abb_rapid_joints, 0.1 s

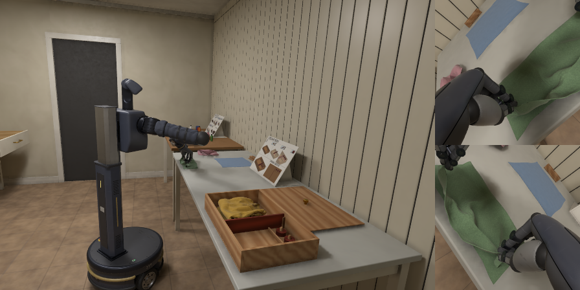R joints 71 57 -97 136 29 -86 98, 425 -198 50, 0 0 -100, 98 -22 0, 0, tips 16 42 125, 22 51 126, 6 53 125, -13 47 122, -28 49 109. L joints 72 22 -87 91 58 -52 26, 554 -42 50, 0 0 -100, -65 76 0, 0, tips 14 -49 123, 23 -53 126, 2 -47 124, -12 -47 122, -28 -49 109. Torso joints 664. Base. Camera -1024 -1519 605, 80 57 -21, 58 -81 4
T_ROB_R: MoveAbsJ [70.6,56.6,-96.7,135.8,28.9,-86.3,98.2], vmax, fine, tool0;
T_ROB_R: g_MoveTo 0.0;
T_ROB_R: Set_thumb [15.6,41.7,124.8];
T_ROB_R: Set_index [21.8,50.6,125.8];
T_ROB_R: Set_middle [6.0,52.8,125.5];
T_ROB_R: Set_ring [-12.6,46.7,121.5];
T_ROB_R: Set_little [-28.0,49.1,108.9];
T_ROB_L: MoveAbsJ [72.1,21.9,-87.0,91.1,58.0,-52.2,25.8], vmax, fine, tool0;
T_ROB_L: g_MoveTo 0.0;
T_ROB_L: Set_thumb [14.2,-48.8,122.6];
T_ROB_L: Set_index [22.8,-52.9,126.5];
T_ROB_L: Set_middle [2.3,-47.4,123.9];
T_ROB_L: Set_ring [-12.3,-47.1,121.9];
T_ROB_L: Set_little [-27.8,-48.8,108.7];
Set_torso [663.7];
Set_base [0.0,0.0,0.0];

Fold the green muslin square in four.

T_ROB_R: MoveAbsJ [72.5,60.4,-95.8,135.9,31.3,-81.9,92.7], vmax, fine, tool0;
T_ROB_R: Set_thumb [20.2,80.1,102.9];
T_ROB_R: Set_index [18.4,28.7,114.7];
T_ROB_R: Set_middle [5.2,41.0,119.5];
T_ROB_R: Set_ring [-12.6,46.6,121.6];
T_ROB_R: Set_little [-27.9,49.7,108.9];
T_ROB_L: MoveAbsJ [73.6,20.3,-86.2,87.6,62.1,-52.1,21.0], vmax, fine, tool0;
T_ROB_L: g_MoveTo 0.3;
T_ROB_L: Set_thumb [20.2,-80.2,103.5];
T_ROB_L: Set_index [18.2,-28.5,114.7];
T_ROB_L: Set_middle [4.4,-40.5,120.0];
T_ROB_L: Set_ring [-12.3,-47.9,121.9];
